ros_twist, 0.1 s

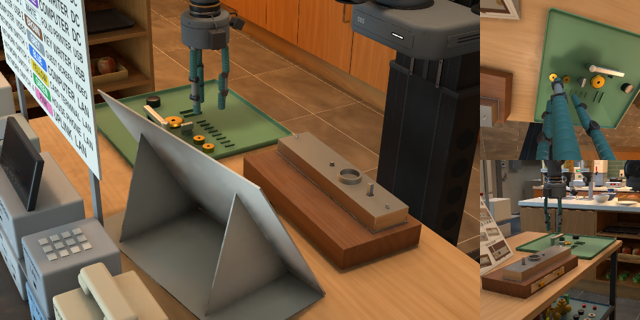R 589 -5 934, 0 0 -100, 82 -58 0, 50. Camera 1228 1229 1567, -44 -75 -49, -86 50 1

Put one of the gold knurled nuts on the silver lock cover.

twist: {linear: {x: 0.020, y: -0.075, z: -0.169}, angular: {x: 0.03, y: 0.00, z: 0.25}}
gripper: {position: 0.050}
